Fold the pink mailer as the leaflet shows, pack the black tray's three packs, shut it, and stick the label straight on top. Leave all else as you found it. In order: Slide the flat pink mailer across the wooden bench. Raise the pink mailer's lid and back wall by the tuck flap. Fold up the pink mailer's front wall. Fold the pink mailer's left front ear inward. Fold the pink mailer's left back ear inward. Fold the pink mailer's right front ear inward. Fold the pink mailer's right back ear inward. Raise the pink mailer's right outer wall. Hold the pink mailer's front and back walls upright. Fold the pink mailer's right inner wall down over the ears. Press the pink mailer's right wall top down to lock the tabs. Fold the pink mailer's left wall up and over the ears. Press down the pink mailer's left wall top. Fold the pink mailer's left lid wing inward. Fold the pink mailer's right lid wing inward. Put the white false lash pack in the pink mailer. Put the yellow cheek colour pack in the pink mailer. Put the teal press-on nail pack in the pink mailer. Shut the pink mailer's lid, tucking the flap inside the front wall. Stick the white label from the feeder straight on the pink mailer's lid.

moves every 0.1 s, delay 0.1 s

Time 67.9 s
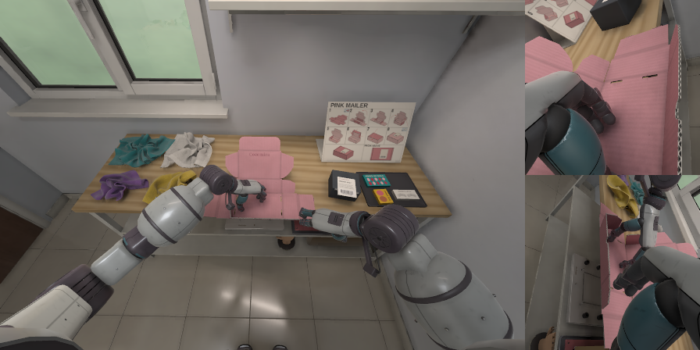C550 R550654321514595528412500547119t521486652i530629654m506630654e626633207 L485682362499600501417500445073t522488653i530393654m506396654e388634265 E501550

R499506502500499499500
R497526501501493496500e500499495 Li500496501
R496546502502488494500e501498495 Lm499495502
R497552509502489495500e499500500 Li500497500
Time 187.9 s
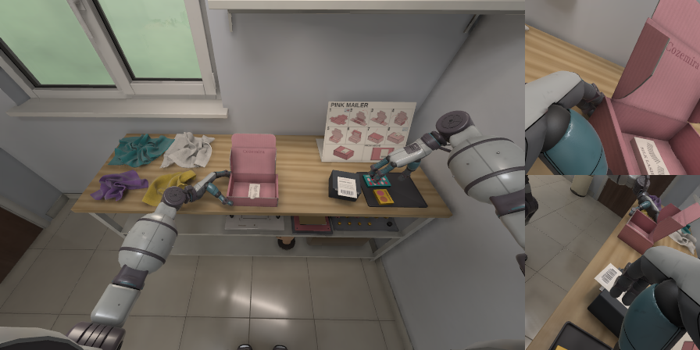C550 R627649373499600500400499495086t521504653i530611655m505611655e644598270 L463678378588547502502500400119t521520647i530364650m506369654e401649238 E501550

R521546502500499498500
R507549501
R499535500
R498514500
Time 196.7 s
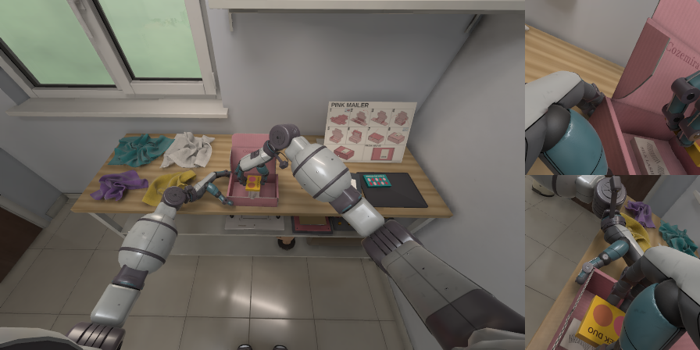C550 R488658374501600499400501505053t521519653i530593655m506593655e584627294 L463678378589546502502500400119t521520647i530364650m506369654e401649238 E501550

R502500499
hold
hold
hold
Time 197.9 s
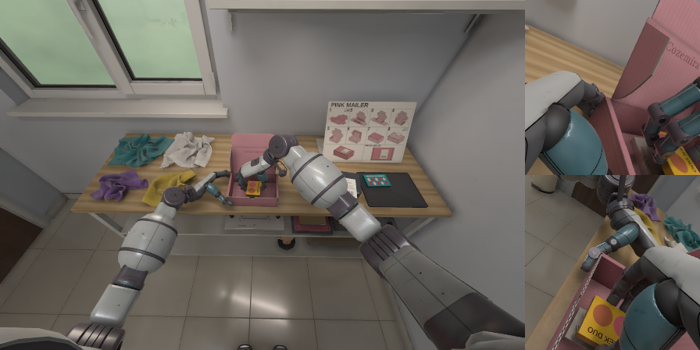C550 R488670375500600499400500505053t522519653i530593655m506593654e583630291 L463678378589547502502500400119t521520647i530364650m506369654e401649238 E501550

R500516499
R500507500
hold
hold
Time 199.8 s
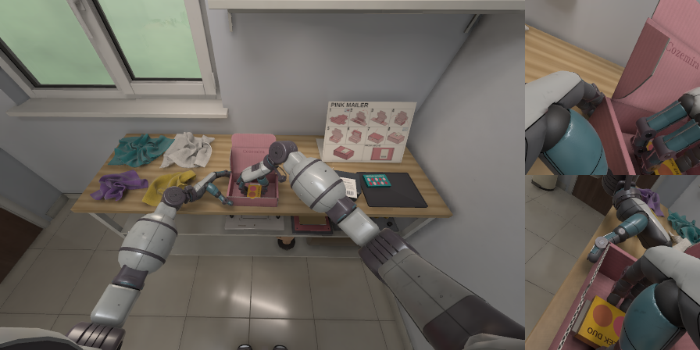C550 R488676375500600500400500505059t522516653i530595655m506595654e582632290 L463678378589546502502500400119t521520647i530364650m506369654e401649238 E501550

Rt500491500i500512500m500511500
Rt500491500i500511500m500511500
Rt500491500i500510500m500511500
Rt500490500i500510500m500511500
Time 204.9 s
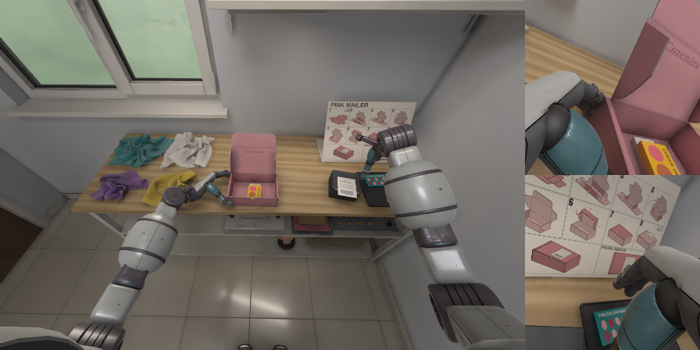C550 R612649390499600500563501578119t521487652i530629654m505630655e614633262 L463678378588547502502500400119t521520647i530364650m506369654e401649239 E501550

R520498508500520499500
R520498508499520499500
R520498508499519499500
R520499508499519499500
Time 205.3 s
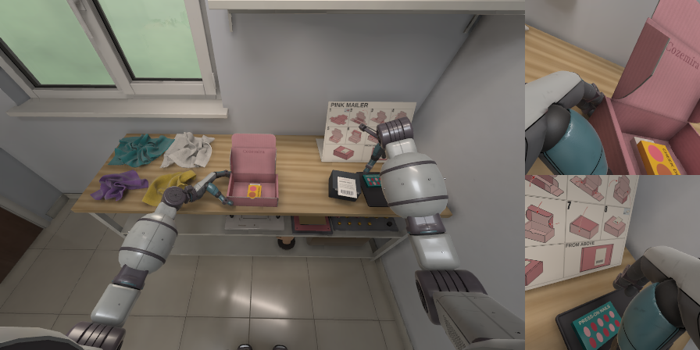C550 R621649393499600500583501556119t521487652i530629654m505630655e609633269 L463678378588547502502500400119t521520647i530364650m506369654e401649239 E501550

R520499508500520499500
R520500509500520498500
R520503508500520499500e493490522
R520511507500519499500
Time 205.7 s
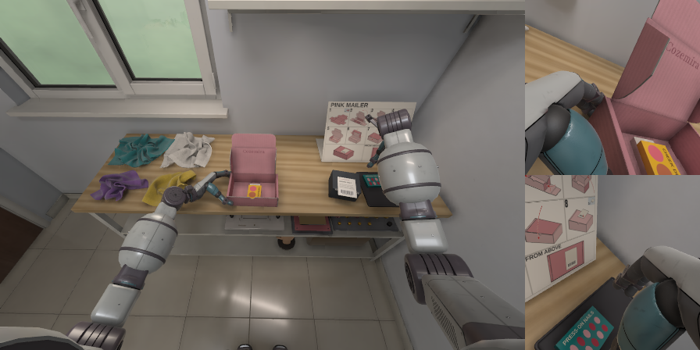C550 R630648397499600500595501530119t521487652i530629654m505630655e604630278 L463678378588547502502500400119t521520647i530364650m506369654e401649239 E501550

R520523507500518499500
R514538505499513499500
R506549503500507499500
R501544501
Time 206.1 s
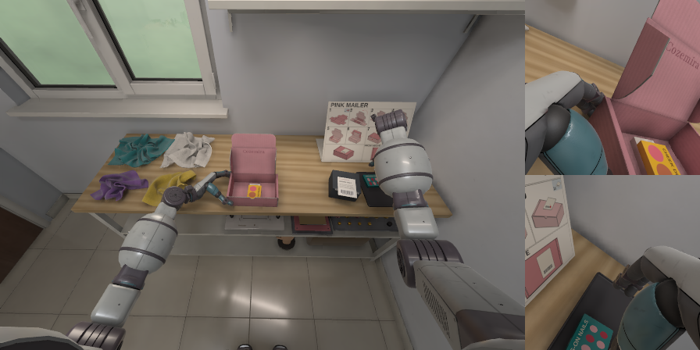C550 R638657399499600500600501505119t521487652i530629654m505630655e600627285 L463678378588547502502500400119t521520647i530364650m506369654e401649239 E501550

R499524500
hold
hold
hold
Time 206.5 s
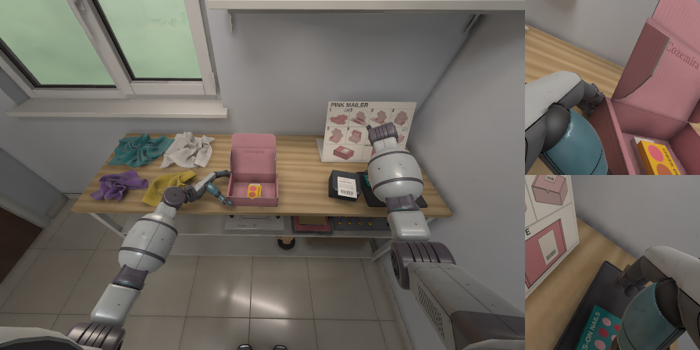C550 R638669400500600500600500503119t521487652i530629654m505630655e598629284 L463678378588547502502500400119t521520647i530364650m506369654e401649238 E501550

hold
hold
R498502499
R497504498
R497505497
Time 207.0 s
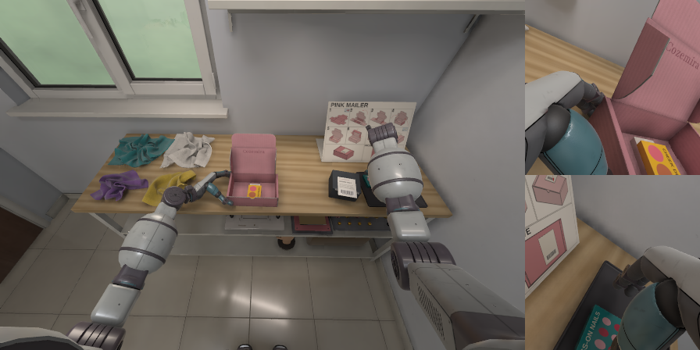C550 R638669400500600500600500503119t521487652i530629654m505630655e598629284 L463678378589547502502500400119t521520647i530364650m506369654e401649238 E501550

R498504497
R498504497
R498505497
R497505497500499500500
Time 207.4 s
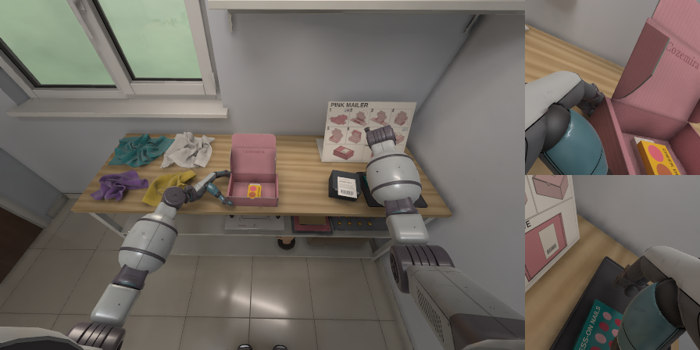C550 R637671398500600500600500503119t521487652i530629654m505630655e597631282 L463678378589546502502500400119t521520647i530364650m506369654e401649238 E501550

R497505497
R497505497
R498504498
R498504498
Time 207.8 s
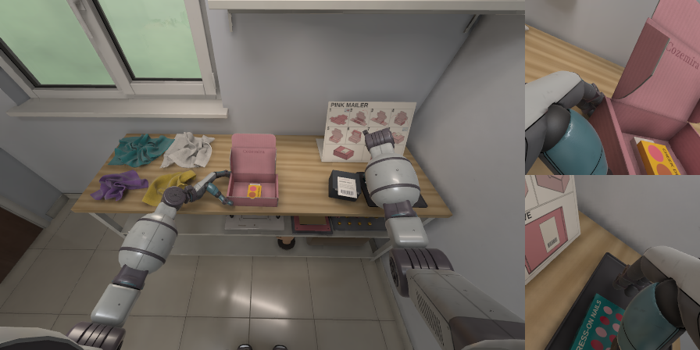C550 R636673397500600500600500504119t521487652i530629654m505630655e597632281 L463678378589546502502500400119t521520647i530364650m506369654e401649239 E501550

R498504498
R498506498
R499506499
R500506500
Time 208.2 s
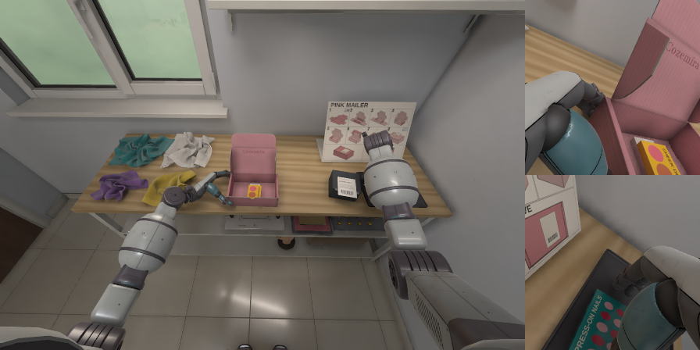C550 R635675396500600500600500504119t521487652i530629654m505630655e597633280 L463678378589546502502500400119t521520647i530364650m506369654e401649239 E501550

R500506500
R500506500
R500507500
R500506500e503499500
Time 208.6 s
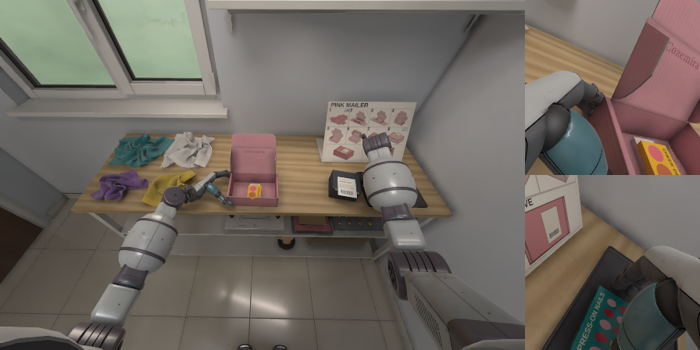C550 R635677396500600500600500504119t521487652i530629654m505630655e596633279 L463678378589546502502500400119t521520647i530364650m506369654e401649238 E501550

R500506500
R500505500
R500506500
R500505500
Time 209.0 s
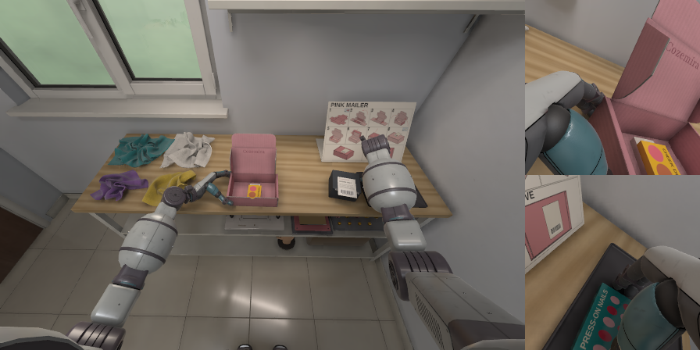C550 R635680396500600500600500504119t521487652i530629654m505630655e597633279 L463678378589547502502500400119t521520647i530364650m506369654e401649238 E501550

R500500500
hold
hold
hold
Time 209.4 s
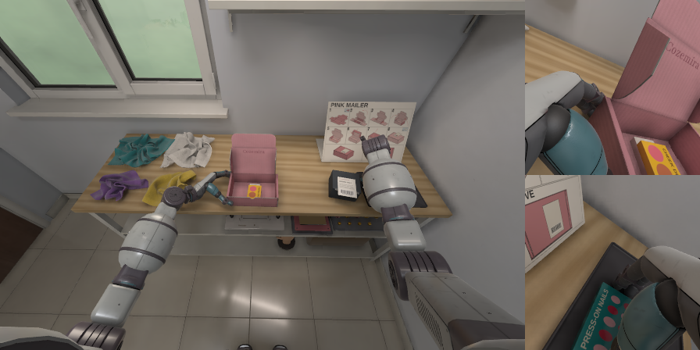C550 R635680396499600500600500504119t521487652i530629654m505630655e597633279 L463678378589546502502500400119t521520647i530364650m506369654e401649239 E501550

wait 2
R500500500i500499501m500499500
Rt500504501i500495501m500496500
R500499500i500495501m500495500
Rt500506501i500494500m500495500
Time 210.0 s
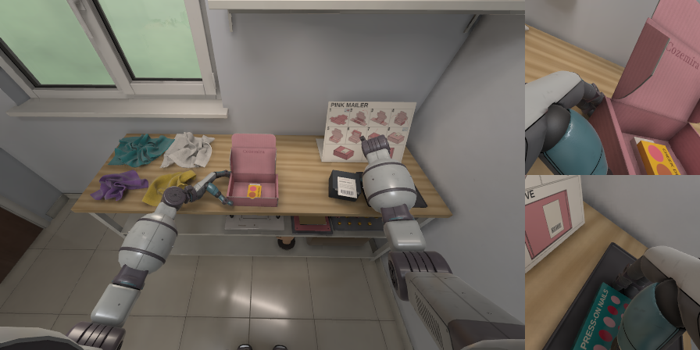C550 R635680396500600500600500504119t521487652i530626654m505628655e597633279 L463678378589546502502500400119t521520647i530364650m506369654e401649238 E501550

R500499500t500507501i500495500m500495500
R500499500t500506500i500496500m500495500
Rt500501500i500501500m500495500
Rt500501500i500499500m501500500
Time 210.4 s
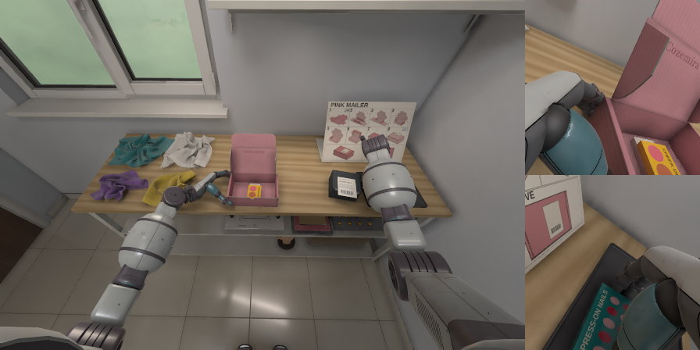C550 R635680396500600500600500504107t521494653i530621654m505622655e597633279 L463678378589546502502500400119t521520647i530364650m506369654e401649238 E501550

Rt500508502i500494501m500499500
Rt500516502i500490501m500497500
Rt500519502i500488501m500494500
hold
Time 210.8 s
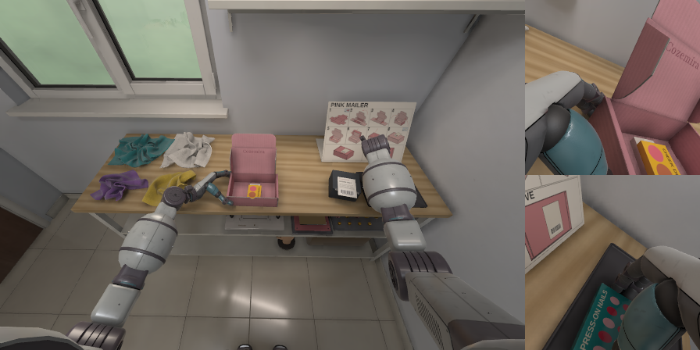C550 R635680396500600500600500504105t521495653i530620655m506621654e597633279 L463678378589546502502500400119t521520647i530364650m506369654e401649238 E501550

Rt500517502i499488502m500493500
hold
R500497500t501517502
R500485500
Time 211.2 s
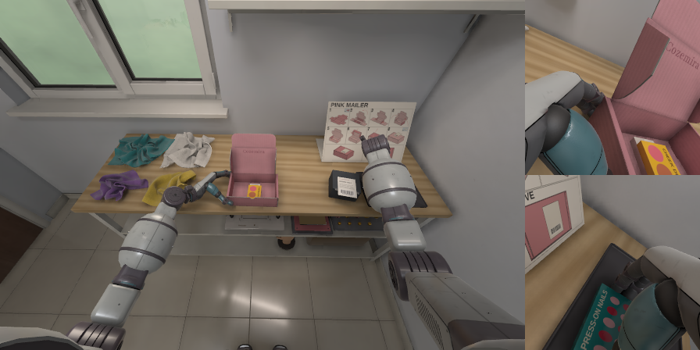C550 R635680396500600500600500504103t521496653i530619655m506620654e597633279 L463678378589546502502500400119t521520647i530364650m506369654e401649238 E501550

R500469500
R499455500499500500500
R496448499499499500500
R483452495499495500500
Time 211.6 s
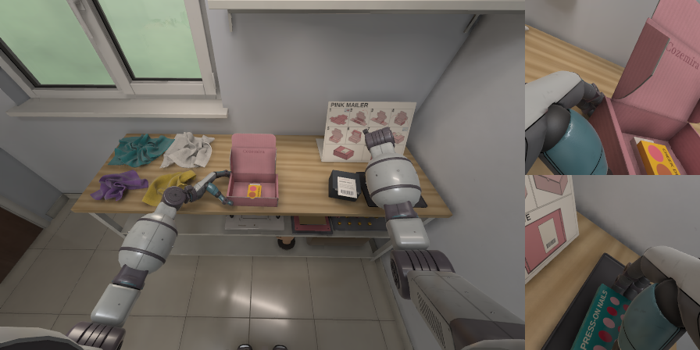C550 R635668396500600500600500504103t521496654i530619655m506620654e598632280 L463678378589546502502500400119t521520647i530364650m506369654e401649238 E501550

R468462490499490500500e505503491
R455480486499486500500e502511483
R449492484500484501500e497515479
R444502483499482501500e493517476
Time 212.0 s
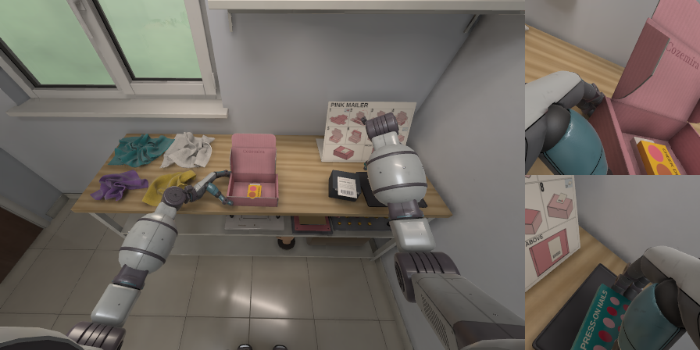C550 R624652393501600500599499516103t521496654i530619655m506620654e600633277 L463678378589546502502500400119t521520647i530364650m506369654e401649239 E501550

R444501483499482501500e494514478
R445503483499482501500e494513479
R447504483499482501500e495512480
R453503486499481501500e499509482
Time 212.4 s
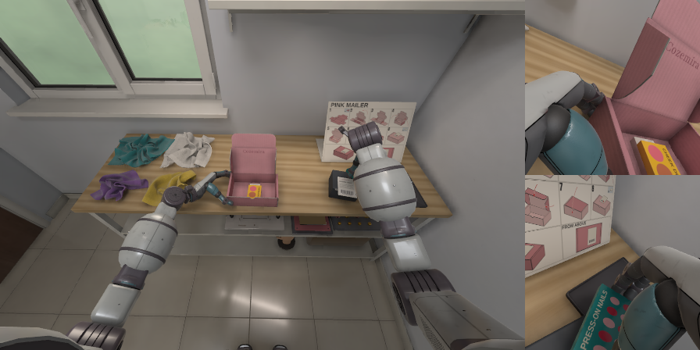C550 R601652385501600500591499541103t521496654i530619655m506620654e598639268 L463678378589546502502500400119t521520647i530364650m506369654e401649238 E501550

R460503488499480501500
R467502490500480501500
R472502491500480502500
R475502492499480502500
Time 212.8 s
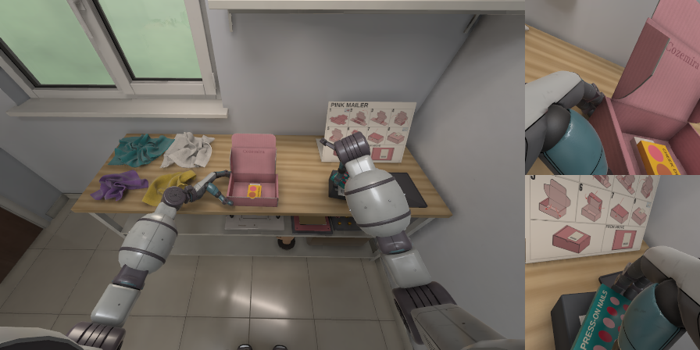C550 R584653380502600500577499564103t521496654i530619655m506620654e598642261 L463678378589546502502500400119t521520647i530364650m506369654e401649238 E501550

R477503493499480501500
R478502493500480501500
R479501493500480501500 Lt497491502
R479502493500480501500e516495490
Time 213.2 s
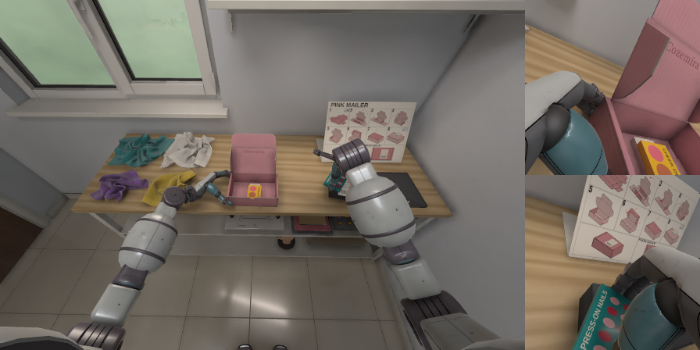C550 R574653376501600500555500583103t521496654i530619655m506620654e602642256 L463678378589546502502500400119t521520647i530364650m506369654e401649238 E501550

R479502494500480501500
R479501494500480501500
R479501493500480501500
R479502493499480501500
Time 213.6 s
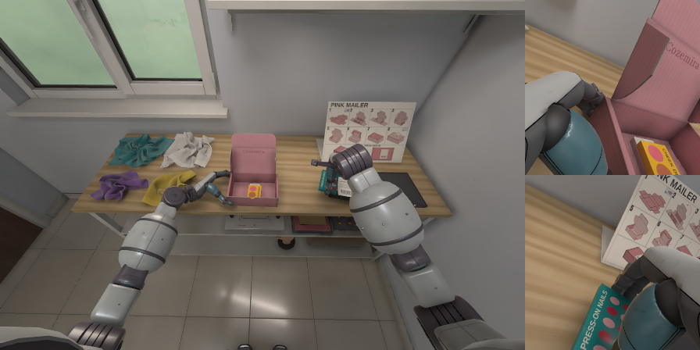C550 R566654374501600500529500596103t521496654i530619655m506620654e608640253 L463678378589546502502500400119t521520647i530364650m506369654e401649239 E501550

R480502493499480501500
R479502494500480502500
R479502494500480502500
R479502493500480501500
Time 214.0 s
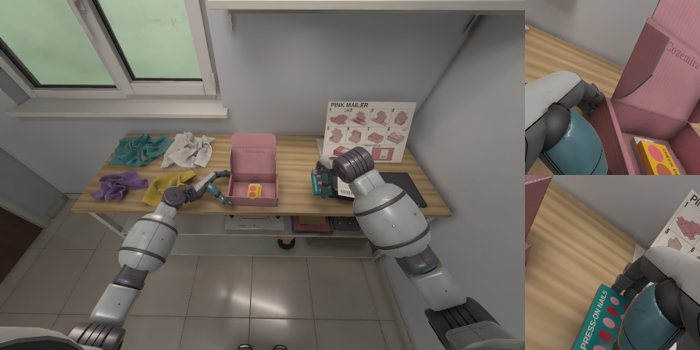C550 R557654371501600500501500600103t521496654i530619655m506620654e613638251 L463678378589546502502500400119t521520647i530364650m506369654e401649239 E501550

R480501494500480501500
R479502494499480501500
R479501494499481501500
R478501494500481501500
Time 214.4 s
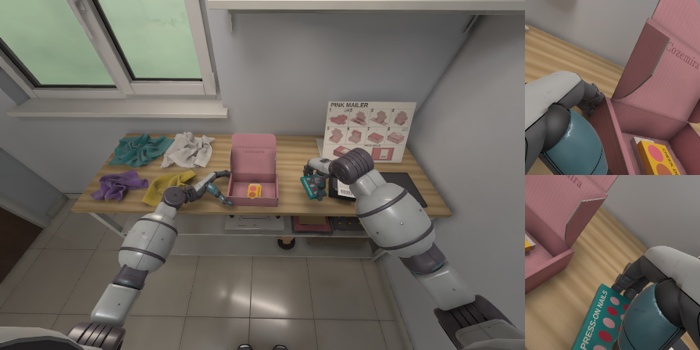C550 R549655368501600500472500596103t521496654i530619655m506620654e617635253 L463678379589546502502500400119t521520647i530364650m506369654e401649239 E501550

R478502494500480501500
R476501496499480501500
R474501498499480501500
R470501499499480501500
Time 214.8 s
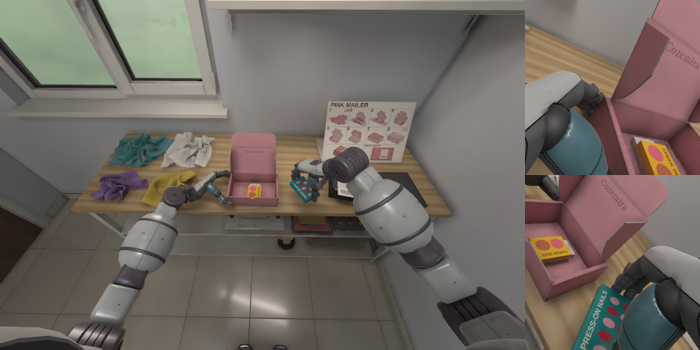C550 R539655366501600500446501584103t521496654i530619655m506620654e619632257 L463678379589547502502500400119t521520647i530364650m506369654e401649239 E501550

R469501500500480501500
R467500500500481501500
R467500501499481501500
R466499502499480501500
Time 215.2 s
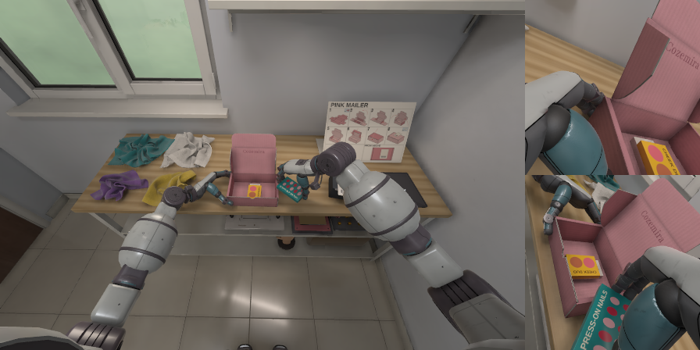C550 R526655365501600500424501566103t521496654i530619655m506620654e616630265 L463678378589547502502500400119t521520647i530364650m506369654e401649239 E501550

R466500502500480501500
R466500502500481501500
R465501503500481500500
R463502508500481500500 Lt499491502
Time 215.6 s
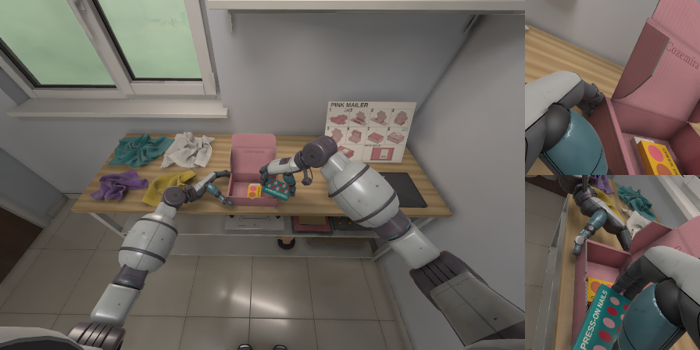C550 R512655365500600500409500541103t521496654i530619655m506620654e608629276 L463678378588547502502500400119t521520647i530364650m506369654e401649239 E501550

R460505513500481500500
R456507521499482501500
R456509525499484501500
R472506518500490500500t500517502i501489501m500494501
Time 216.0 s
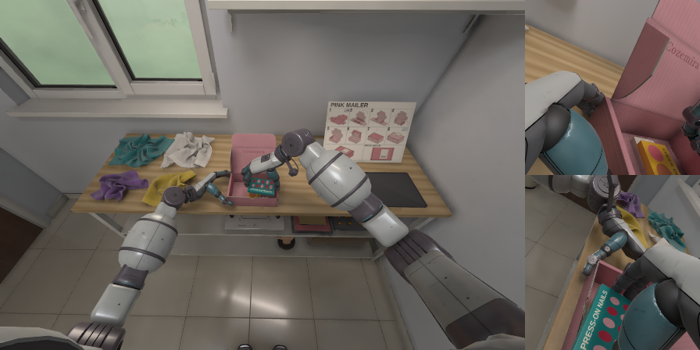C550 R495657371500600500401500515103t521496654i530619655m506620654e594627290 L463678378588547502502500400119t521520647i530364650m506369654e401649239 E501550

R490502506
hold
hold
hold
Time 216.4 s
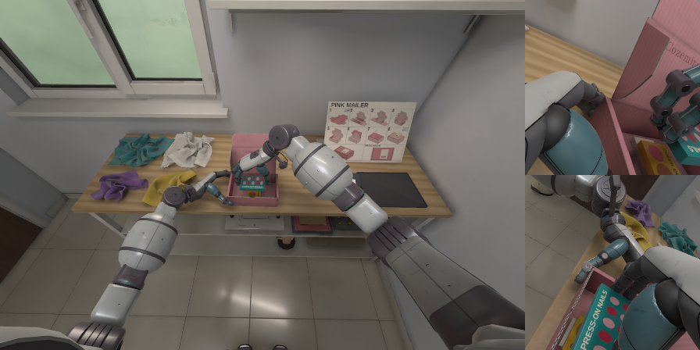C550 R488659375501600499400501506103t521496654i531619655m506620655e587625296 L463678378588547502502500400119t522520647i530364650m506369654e401649239 E501550

R499500501
hold
R499500501
hold
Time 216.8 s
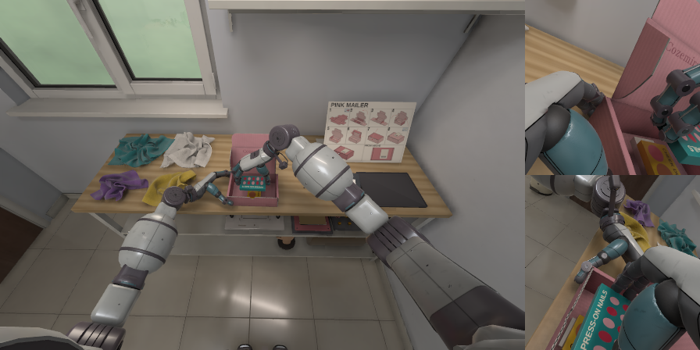C550 R488659375501600500400501506103t521496654i531619655m506620655e587625295 L463678378589546502502500400119t522520647i530364650m506369654e401649238 E501550

hold
hold
R500514502
R500528502
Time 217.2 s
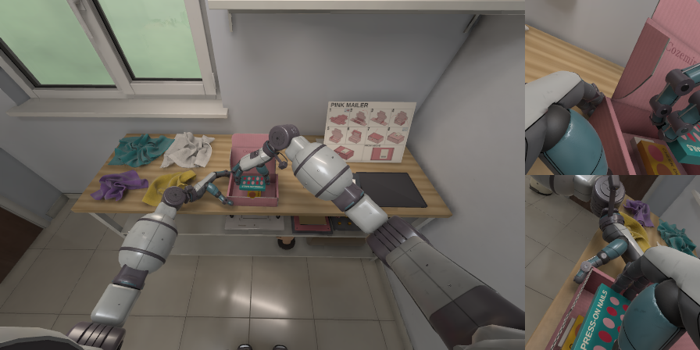C550 R488659375500600500400500506103t521496654i531619655m506620655e587625296 L463678378589546502502500400119t521520647i530364650m506369654e401649239 E501550

R500533501
R501525501
R501517500
R500512499
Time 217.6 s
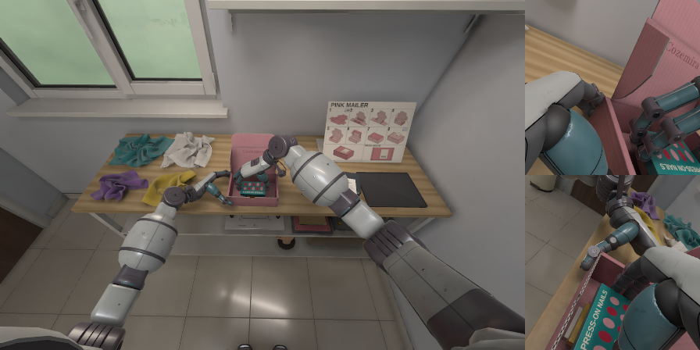C550 R488671376501600499400501506103t521496654i531619655m506620655e585628293 L463678378589547502502500400119t521520647i530364650m506369654e401649238 E501550

R499505500
hold
hold
Rt501509501i500495501m500497500
Rt500501500i499500500m500499500
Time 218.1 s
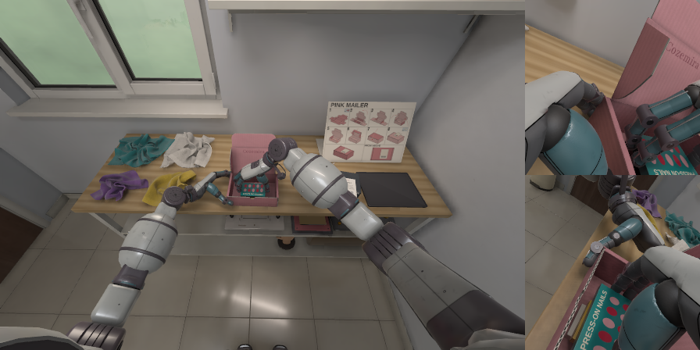C550 R488673376500600500400500506103t521496654i531619655m506620655e584628293 L463678379589546502502500400119t521520647i530364650m506369654e401649239 E501550

Rt500499500i500501500m500501500
hold
Rt500500501i500501500m500501500
Ri500501500m500501500
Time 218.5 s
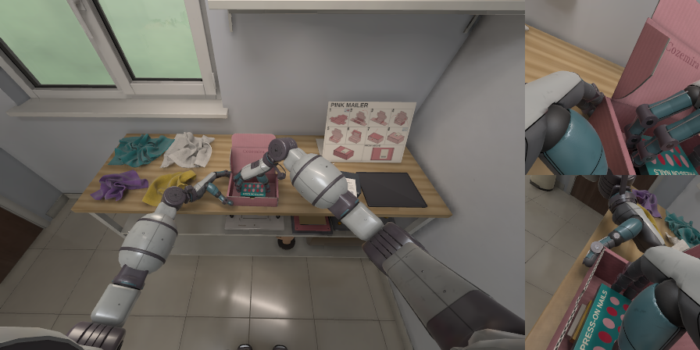C550 R488673376500600500400500506107t521493653i530620655m506621655e584628292 L463678378589546502502500400119t521520647i530364650m506369654e401649239 E501550

Rt500497499i500505500m500505500
Rt500493498m500508500
Ri500505500
Rt500496499i499504499
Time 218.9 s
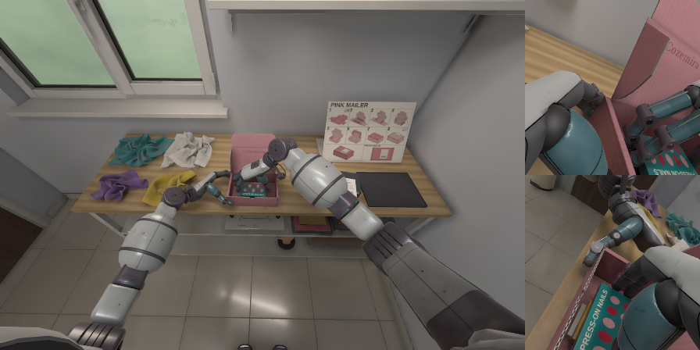C550 R488673376501600500400501506115t521490653i531625654m506626655e584628292 L463678378589546502502500400119t521520647i530364650m506369654e401649239 E501550

hold
hold
Ri500501500
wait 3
R500491499
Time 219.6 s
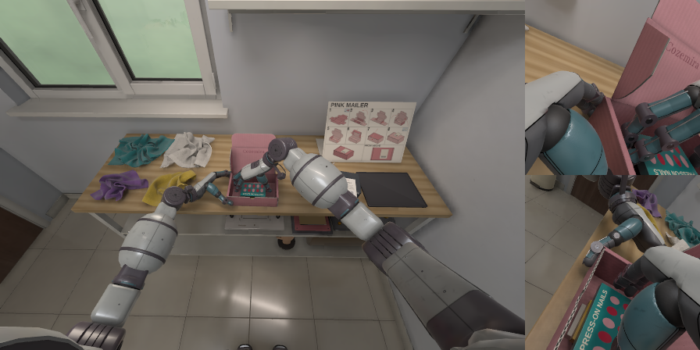C550 R488673376500600500400501506119t521486652i530630653m506629655e584628293 L463678378589546502502500400119t521520647i530364650m506369654e401649239 E501550

R500475498
R500462498
R501459497m500501500
R500468497
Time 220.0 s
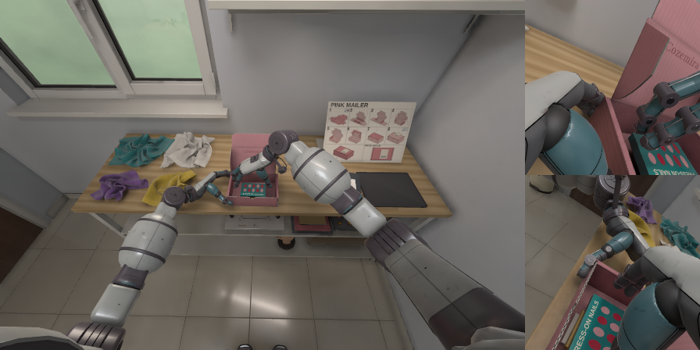C550 R488662375500600500400500506119t521486652i530630653m506630655e586627294 L463678379589546502502500400119t521520647i530364650m506369654e401649239 E501550

R500483499
hold
hold
hold
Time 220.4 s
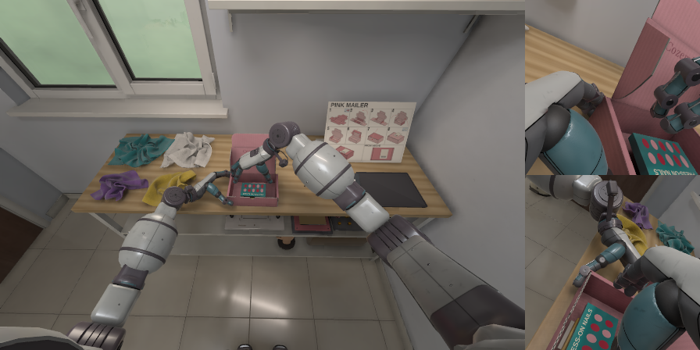C550 R488656374500600500400500506119t521486652i530630653m506630655e587624296 L463678378589546502502500400119t521520647i530364650m506369654e401649239 E501550

hold
hold
R501500499
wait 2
Lt497491502i500512504
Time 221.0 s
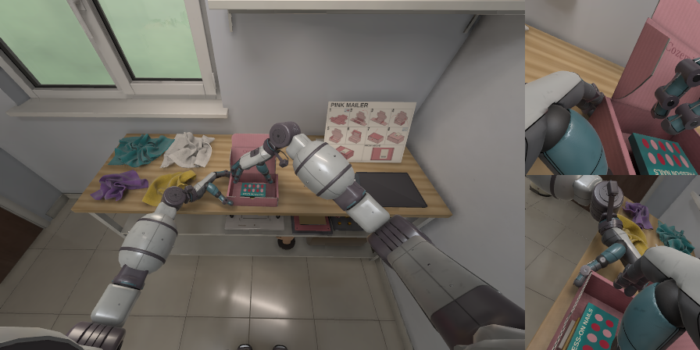C550 R488656374500600500400500506119t521486652i530630653m506630655e587624296 L463678378589546502502500400119t521520647i530364650m506369654e401649239 E501550

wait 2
Re509491505
Re519480512
Re524473516
Re523471516
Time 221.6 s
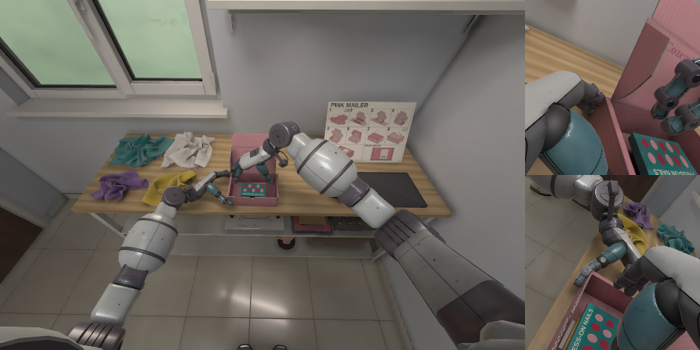C550 R488656374501600500400501506119t521486652i530630653m506630655e591621298 L463678379589546502502500400119t521520647i530363650m506369654e401649239 E501550

Re522470515
R500500500e519469515
Re517469515
R501500500e515469515
